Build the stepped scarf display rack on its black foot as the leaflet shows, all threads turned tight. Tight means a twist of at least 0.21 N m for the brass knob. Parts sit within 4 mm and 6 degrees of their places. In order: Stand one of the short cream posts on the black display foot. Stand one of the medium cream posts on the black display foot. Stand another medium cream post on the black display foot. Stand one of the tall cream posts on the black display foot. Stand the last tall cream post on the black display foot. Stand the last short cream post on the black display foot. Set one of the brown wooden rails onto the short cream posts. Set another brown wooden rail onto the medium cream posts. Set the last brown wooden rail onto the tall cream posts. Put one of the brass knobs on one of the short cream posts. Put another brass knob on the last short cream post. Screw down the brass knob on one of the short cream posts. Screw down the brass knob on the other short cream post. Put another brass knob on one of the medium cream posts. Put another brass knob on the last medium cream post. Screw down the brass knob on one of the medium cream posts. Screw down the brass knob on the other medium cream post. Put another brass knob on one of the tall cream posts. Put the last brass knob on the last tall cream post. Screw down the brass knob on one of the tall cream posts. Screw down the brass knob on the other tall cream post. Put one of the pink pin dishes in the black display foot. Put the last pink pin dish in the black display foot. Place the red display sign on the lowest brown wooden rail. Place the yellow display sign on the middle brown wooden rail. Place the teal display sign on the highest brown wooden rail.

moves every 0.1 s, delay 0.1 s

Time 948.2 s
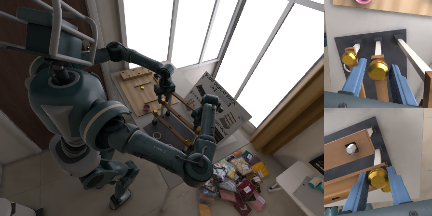C548 R561672368500600501556501417029e536621297 L515672418500600499593500537037e447613450

hold
hold
hold
hold
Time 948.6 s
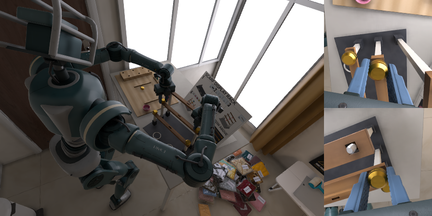C548 R561672368500600501556501417028e536621297 L515672418500600499593500536028e447613450

R500500500500503500500 L501500500500502500500
R500500500500515500500 L501500500500515500500
R500500500500529500500 L500500500500530500500
R500500500500536500500 L500500500500536500500
R500500500500537500500 L500500500500537500500
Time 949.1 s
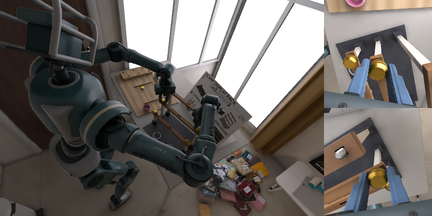C548 R561672368500600501536501407028e535621297 L516672418500600499599500514028e447613450

R500500500500537500500 L500500500500537500500
R500500500500535500500 L500500500500535500500
R500500500500522500500 L500500500500522500500
R500500500500508500500
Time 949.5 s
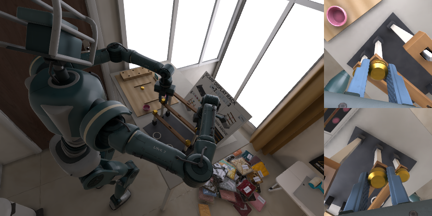C548 R561672368499600501483501401028e535621297 L516672418500600499592500462028e447614450

hold
hold
L500500500499514500500
L500500500499525500500
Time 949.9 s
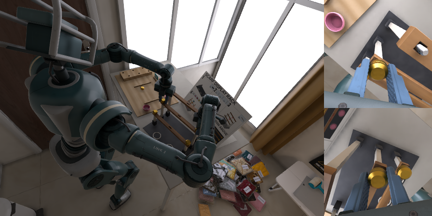C548 R561672368499600501476501403028e535621297 L516672418500600499590500455028e448614450

L500500500500519499500
hold
L500500500500502500500
hold
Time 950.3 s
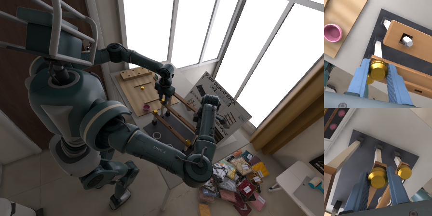C548 R561672368499600501476501403028e535621297 L516672418500600499576499435028e447614450

hold
R500500500499523500500e501497500 L500500500500524500500
R500500500499547500500 L500500500500547500500
R500500500499555500500 L500500500500555500500
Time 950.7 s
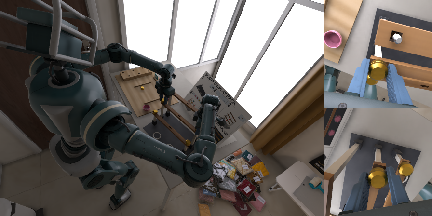C548 R561672368499600501455501411028e535621297 L516672418500600499559499419028e447615450

R500500500500553500512 L500500500500553500510
R500500500500533500500 L499500500500535500500
R500500500499512500500
hold
